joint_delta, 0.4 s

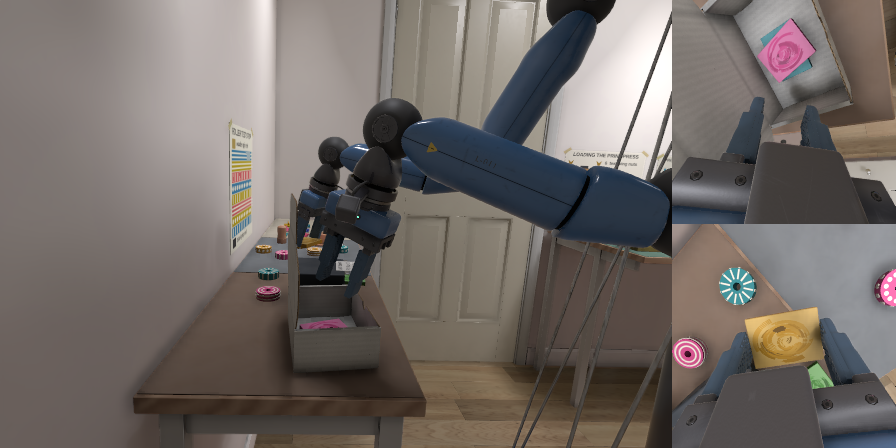R joints 9 19 83 -6 -83 16, 610 -326 883, 29 -15 -94, -43 -90 1, 72. L joints -18 6 105 4 -92 -98, 507 58 907, 27 -16 -95, -85 42 -32, 41. Torso joints 735. Base. Camera 485 569 1077, 6 -98 -17, -100 -6 4

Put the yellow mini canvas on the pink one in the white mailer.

R382426629511442479496 L710538529727369661489 B500500500
